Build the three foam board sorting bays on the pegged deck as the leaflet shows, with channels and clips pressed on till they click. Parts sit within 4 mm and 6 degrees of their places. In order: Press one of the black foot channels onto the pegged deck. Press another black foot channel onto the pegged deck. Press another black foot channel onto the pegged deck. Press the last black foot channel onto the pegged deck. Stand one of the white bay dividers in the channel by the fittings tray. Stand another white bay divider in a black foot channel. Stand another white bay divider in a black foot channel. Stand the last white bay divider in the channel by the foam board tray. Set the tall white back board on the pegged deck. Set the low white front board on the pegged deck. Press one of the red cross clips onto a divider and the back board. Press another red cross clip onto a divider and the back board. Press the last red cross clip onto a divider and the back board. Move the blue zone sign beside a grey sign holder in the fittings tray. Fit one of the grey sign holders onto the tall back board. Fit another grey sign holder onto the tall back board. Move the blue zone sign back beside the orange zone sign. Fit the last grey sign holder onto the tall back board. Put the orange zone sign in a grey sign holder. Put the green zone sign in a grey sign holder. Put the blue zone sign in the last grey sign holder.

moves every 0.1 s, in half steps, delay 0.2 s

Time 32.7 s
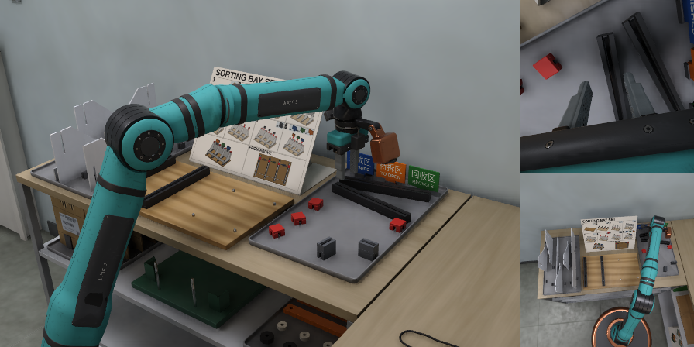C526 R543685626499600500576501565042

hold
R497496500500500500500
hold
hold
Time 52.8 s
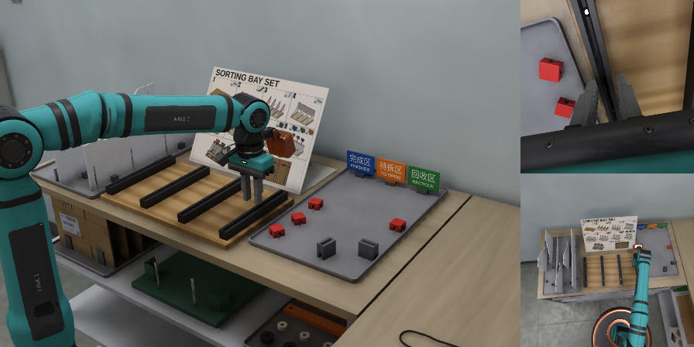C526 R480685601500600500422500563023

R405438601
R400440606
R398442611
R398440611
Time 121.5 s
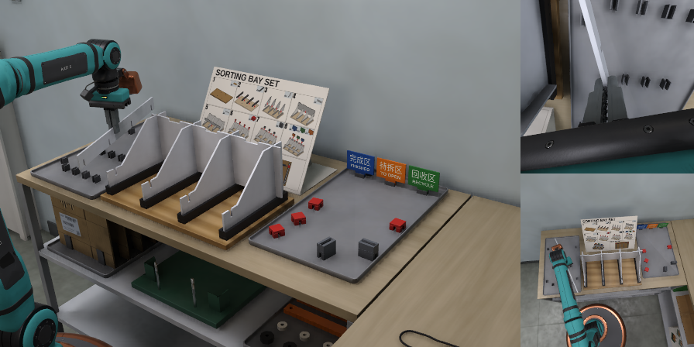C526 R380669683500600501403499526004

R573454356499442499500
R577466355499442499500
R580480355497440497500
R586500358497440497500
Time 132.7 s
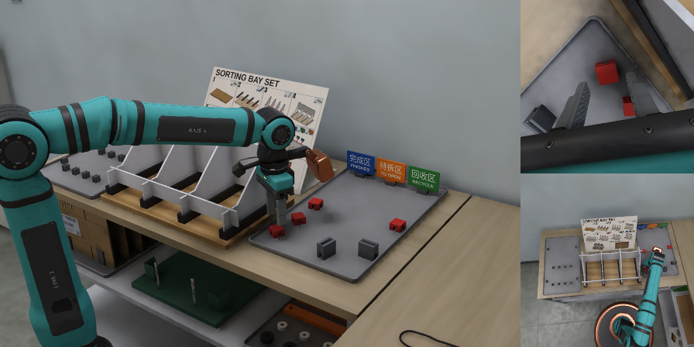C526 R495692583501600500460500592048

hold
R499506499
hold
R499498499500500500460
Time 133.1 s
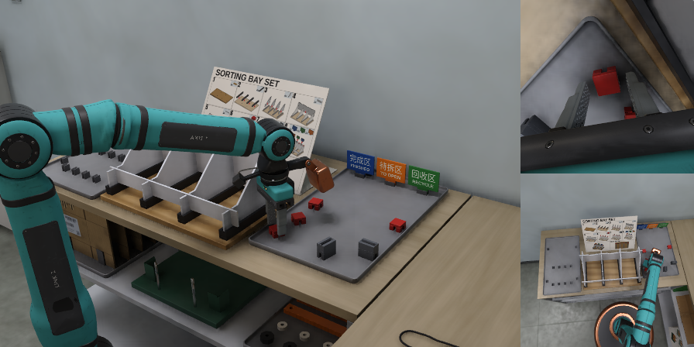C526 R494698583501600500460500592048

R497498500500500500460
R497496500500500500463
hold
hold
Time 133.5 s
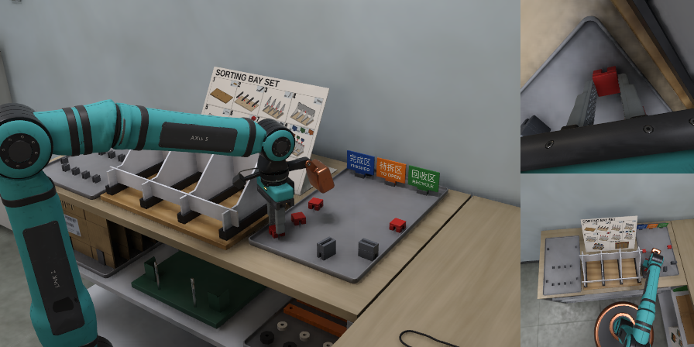C526 R494698583501600500460500592029

R499486499
R499474499
R499452499
R499438499
R497438500
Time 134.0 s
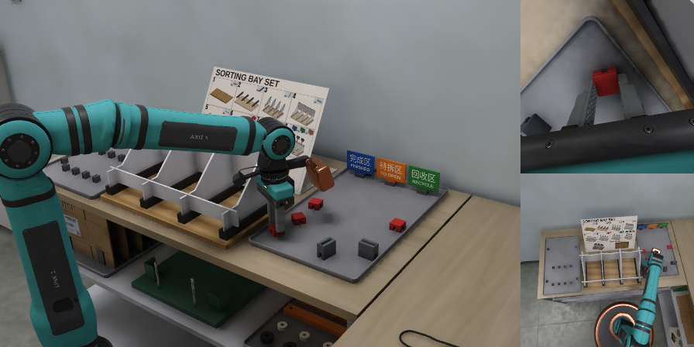C526 R495696583500600500460500592029

R497450500
R496472498
R499486499
hold
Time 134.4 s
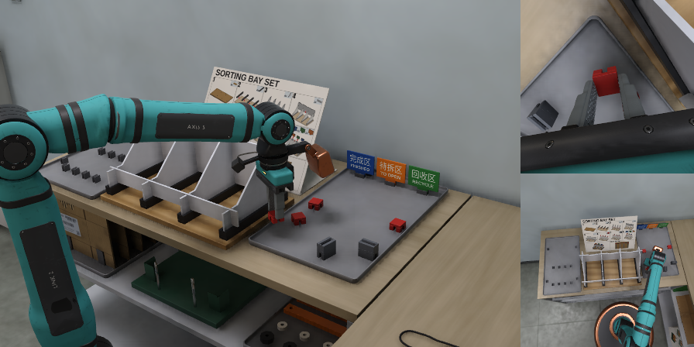C526 R494687583501600500460500592029

hold
hold
R494482500
R491464503
R476432512500498500500
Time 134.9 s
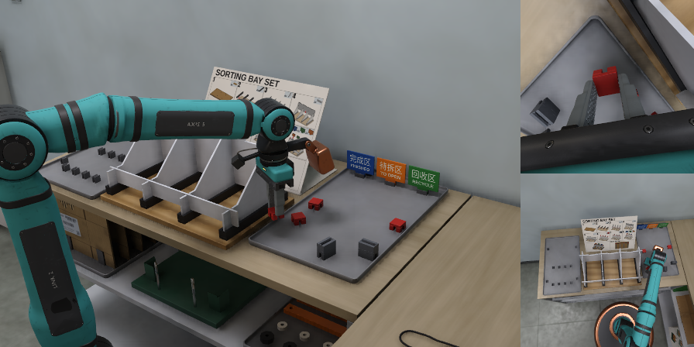C526 R495685583501600500460500592029

R457406524500494500500
R435386539500492500500
R419382552500490500500
R406398567500488500500
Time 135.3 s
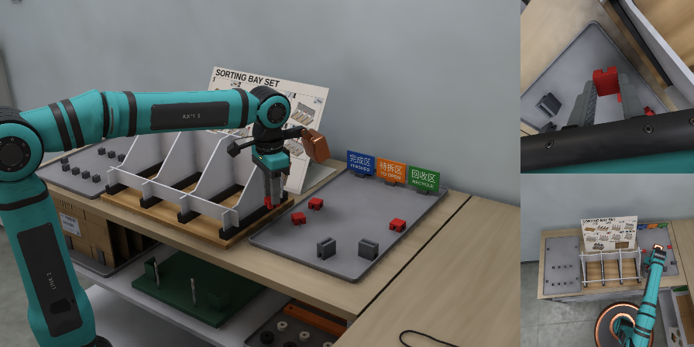C526 R491676585501600500459500591029

R399422579501486501500
R391446595501484501500
R388462606501482501500
R389472619501482501500
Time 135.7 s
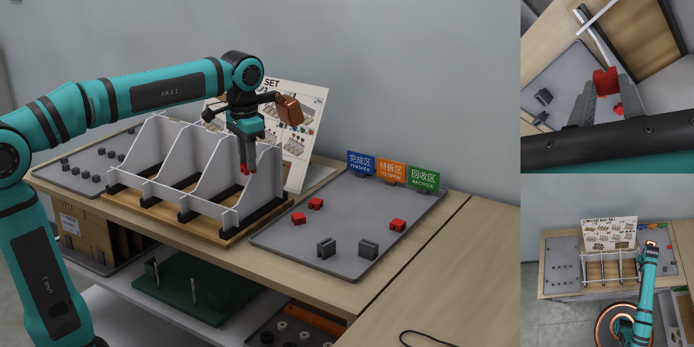C526 R477658596501600499453501588029

R393478626500482503500
R396480632500482503500
R399480635501482501500
R403480636503482503500
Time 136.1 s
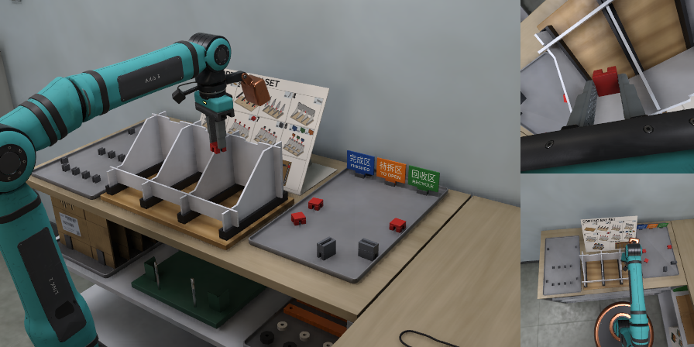C526 R459653615502600499444501583029

R406480639503484503500
R409480639503484503500
R407482640501482501500
R407482638501482501500
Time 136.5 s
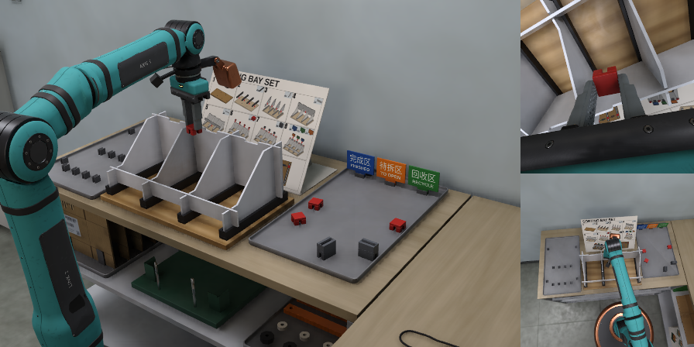C526 R442649639501600499436501576029

R406486636501482501500
R407498629501484501500
R412512619501484501500
R430518592501488501500
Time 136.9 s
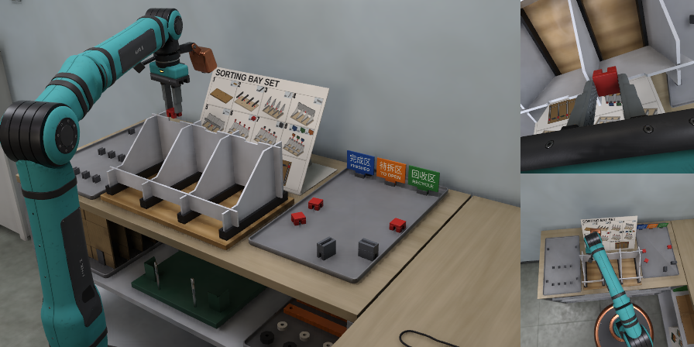C526 R427646662501600500428501569029

R452516562501492501500
R474508533501496501500
hold
hold
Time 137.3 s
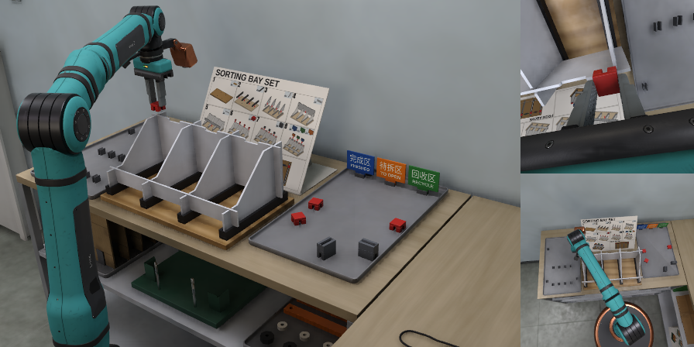C526 R414648680501600500423501563029

hold
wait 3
R503498497
hold
R502498496
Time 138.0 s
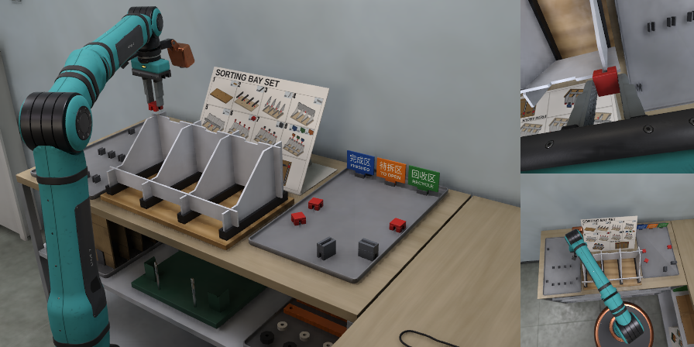C526 R413649682501600500422500563029

R502498496
hold
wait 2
R500508497
R499518496
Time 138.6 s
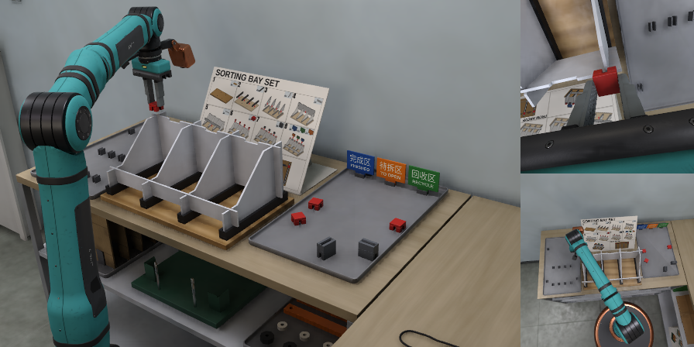C526 R413649682501600500422500563029

R499526496
R499528496
R500528497
R500526497
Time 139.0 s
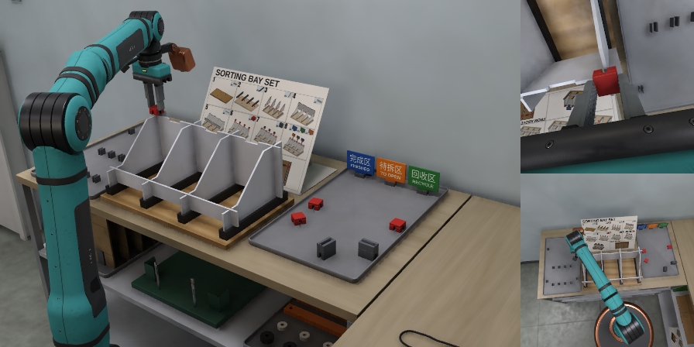C526 R413652681501600500422500563029

R500518497
hold
R500504497499500501500
hold
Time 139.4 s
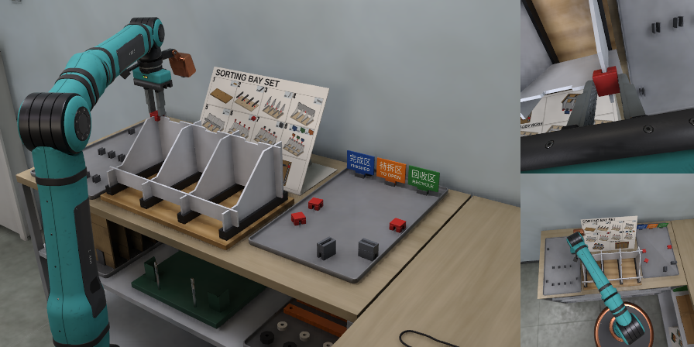C526 R413656681501600501422500563029

hold
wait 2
R500502497499500501514
hold
hold
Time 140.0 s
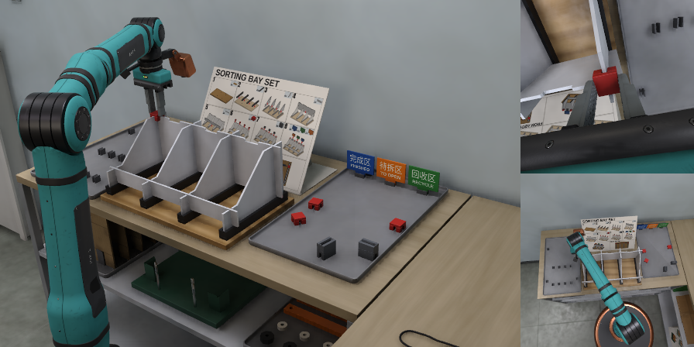C526 R413656681500600500422500563029

hold
R500494497
R500480497
R502466496500502500500
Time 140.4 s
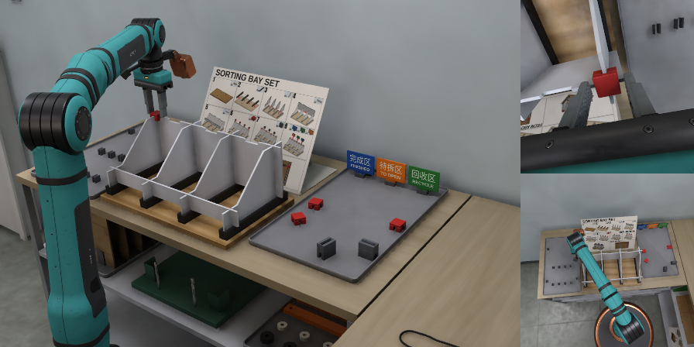C526 R413657681500600500422500563043

R514456489501506499500
R533458477501512499505
R566470456500524500500
R596486439500536500500
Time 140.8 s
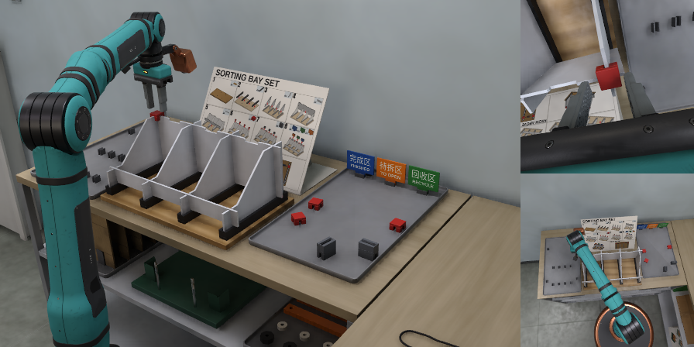C526 R414652681500600500423500564043

R621498424500546500500
R632504416500550500500
R638506413500552500500
R641506413499552499500
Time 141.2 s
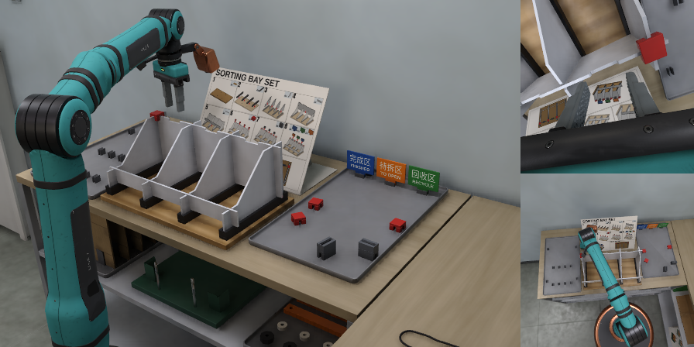C526 R430649671500600500439500579048

R640504412500552497500
R640502412500552497500
R640500412499552499500
R640496412499552499500
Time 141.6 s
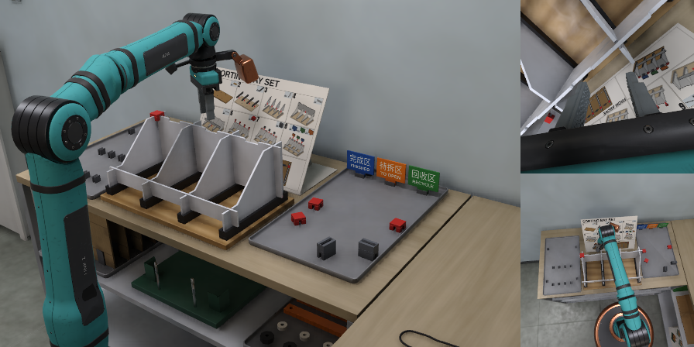C526 R454651656499600500466499594048

R640492412499552499500
R638490413497552497500
R638492413497552497500
R637500414499552499500
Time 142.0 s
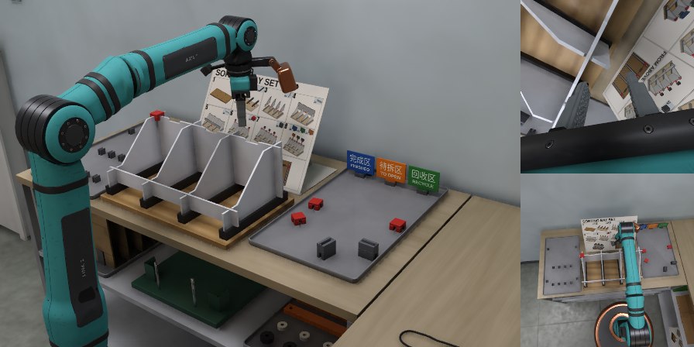C526 R478650641499600501497499600048

R631518417499548499500
R621544424499544499500
R608578433499540499500
R593602442499536499500
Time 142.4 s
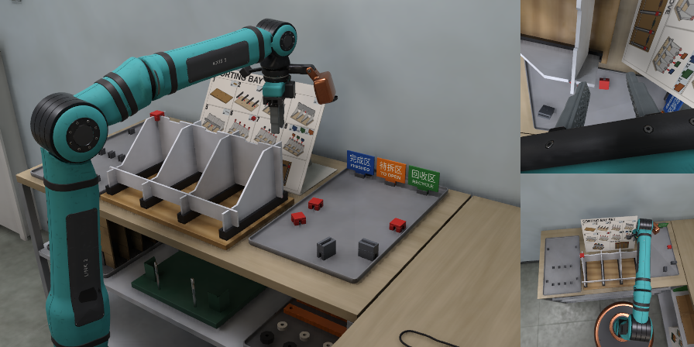C526 R501652627499600500527500596048

R578618451499530499500
R563618459499524496500
R540598473499516496500
R522570482
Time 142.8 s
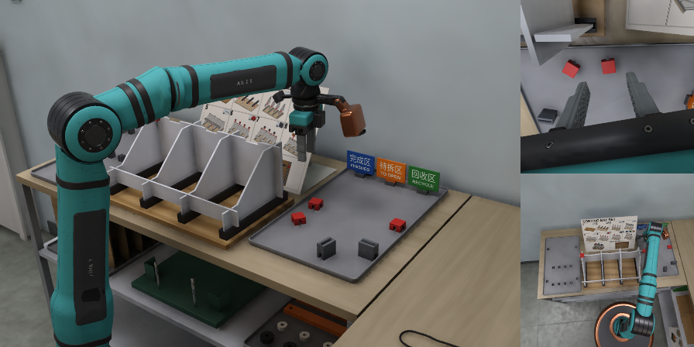C526 R517669617499600500546500589048

R507538493499504499500
hold
R497502500500500500500
R497498500
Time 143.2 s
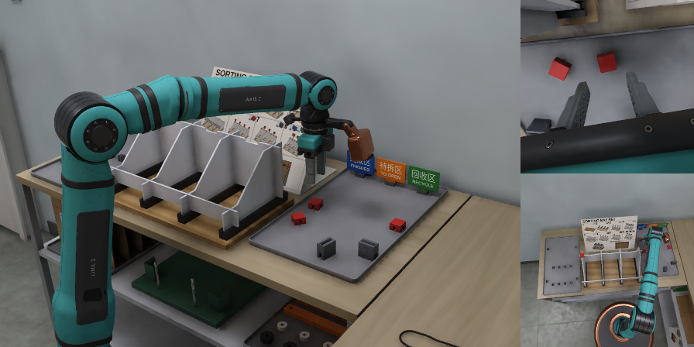C526 R521681614500600500551500586048

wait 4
R494496500
hold
hold
hold
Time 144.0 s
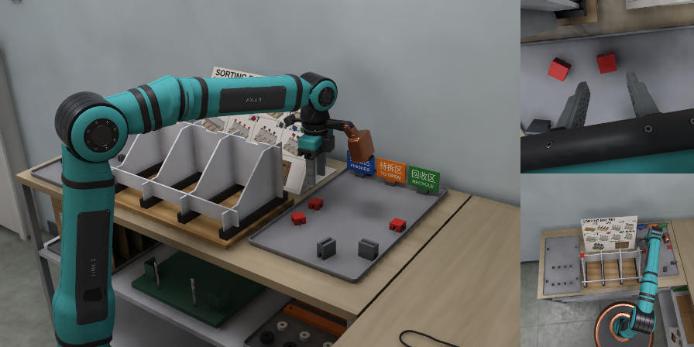C526 R521681614500600500551500586048

hold
R497516500
R497536500
R497566500
R494582500
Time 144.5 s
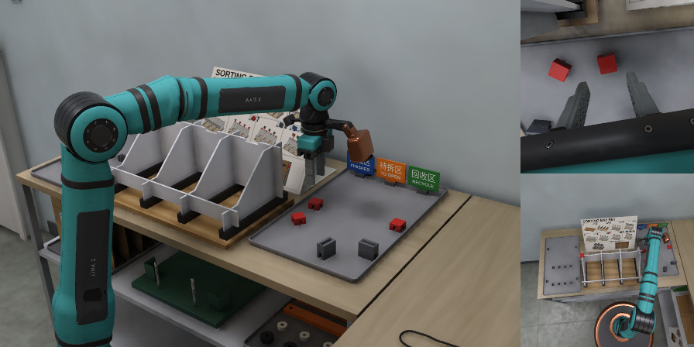C526 R521682614500600500551500586048

R496574498
R496552498
R497526500
hold
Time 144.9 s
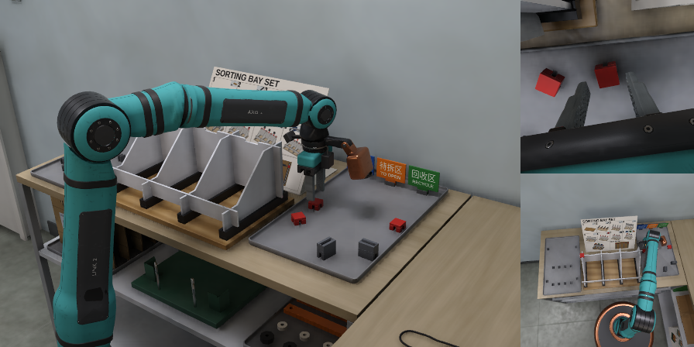C526 R521694614500600500551500586048

hold
hold
R499496499500500500460
R499496499500500500460
R499496499500500500460
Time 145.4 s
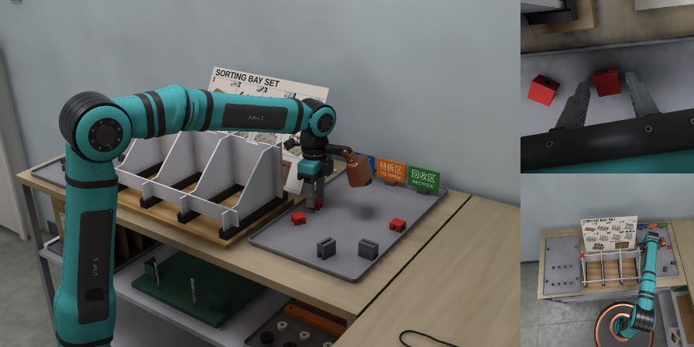C526 R521698614500600500551500586048

R497498500500500500471
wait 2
R497488500
R499474499
R497448497
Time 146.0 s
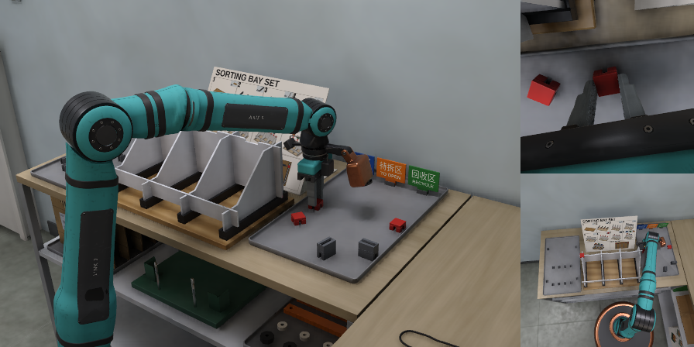C526 R521698614500600500551500586029

R497420497
R497412500
R497422500
R497448500
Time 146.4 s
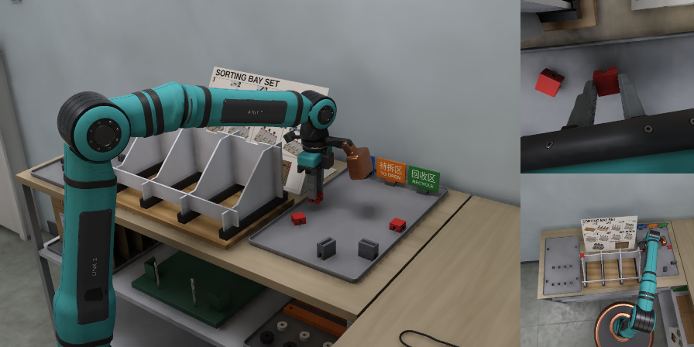C526 R521691614500600500551500586029

R497470500
hold
hold
hold
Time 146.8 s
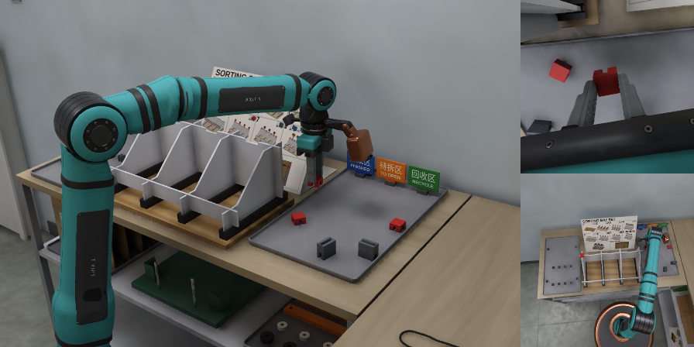C526 R521680614500600500551500586029

R497482497
R494460500
R483426505501502499500
R468400516
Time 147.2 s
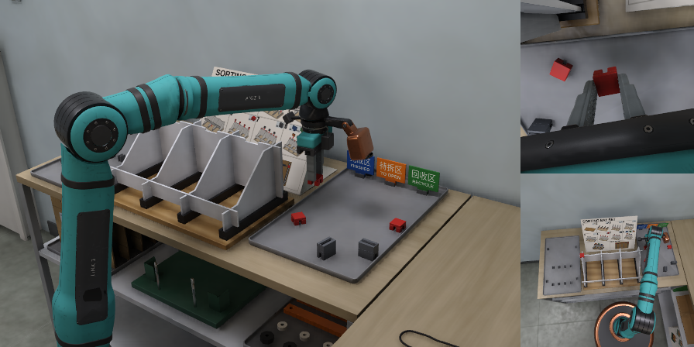C526 R521679614500600500551500586029

R448378527500502500500
R433372536500504500500
R414382546
R400400551500504500500
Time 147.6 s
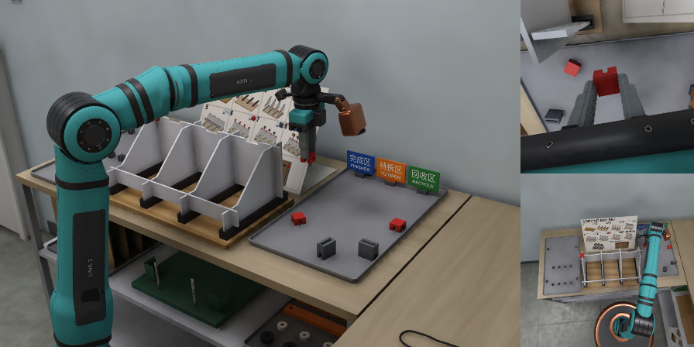C526 R515662618500600500552500585029

R385432559500504500500
R378462566500506503500
R367484571500506503500
R359494576501508501500
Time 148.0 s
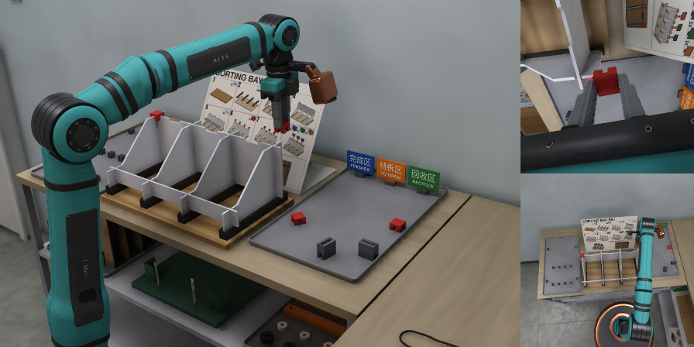C526 R498646627501600500554500584029

R354496578501508501500
R352496580501508501500
R352500580501506501500
R355504580501506501500
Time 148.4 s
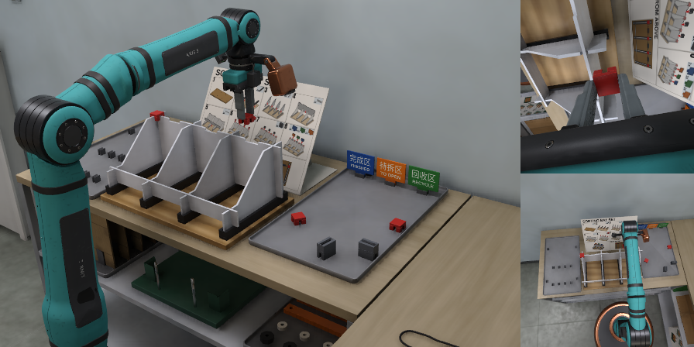C526 R475645640501600500558500581029

R359510576501506501500
R371516570501506501500
R400518554
R430516536
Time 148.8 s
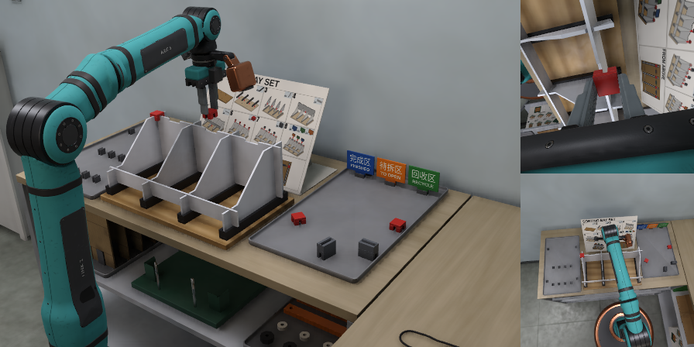C526 R451646654501600500561500579029

R461510517501502501500
hold
R496500501
hold
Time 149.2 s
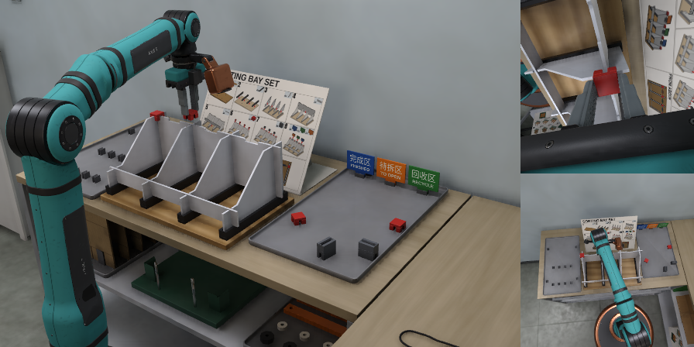C526 R439649660501600500562500578029

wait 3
R500498497
R502498496
hold
R500498497
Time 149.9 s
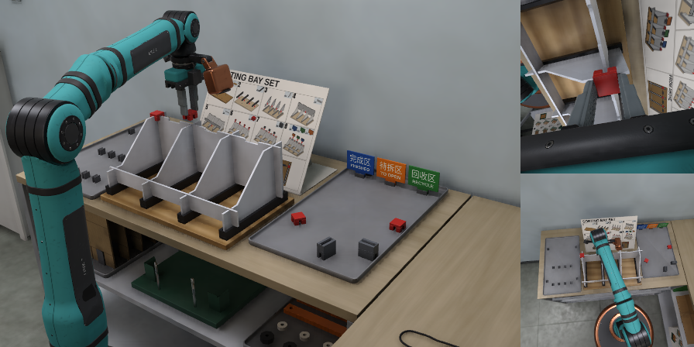C526 R439649660501600500563500578029

hold
hold
R500504497494500494500
R502512496490500490500
R502518496490500490500
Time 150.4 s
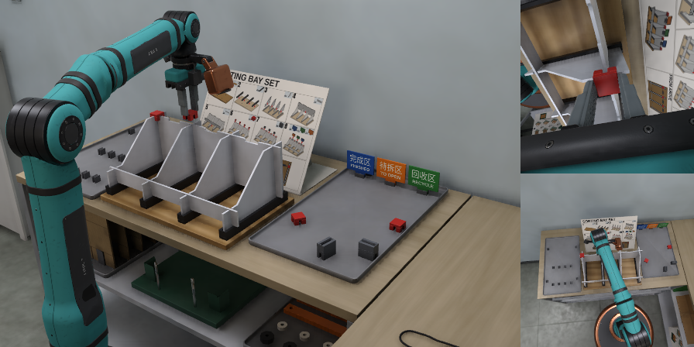C526 R439649660501600500563500578029

R502522496493500493500
R500524494
R499526496
R500524497
